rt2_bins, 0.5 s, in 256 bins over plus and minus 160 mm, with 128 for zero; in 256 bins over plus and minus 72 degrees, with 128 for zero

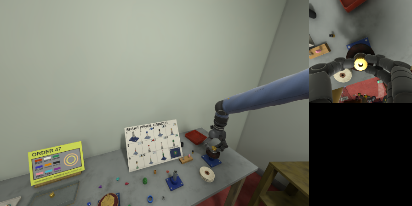R 854 -210 109, 0 0 -100, 24 -97 0, 22, tips 0 -25 158, 15 20 160, -15 20 160. Base. Camera 147 23 701, 89 28 -35, 30 -95 0

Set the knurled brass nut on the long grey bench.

0 128 128 130 128 128 181 242 128 128 128 128 128 128 128 128 128 128 128 128
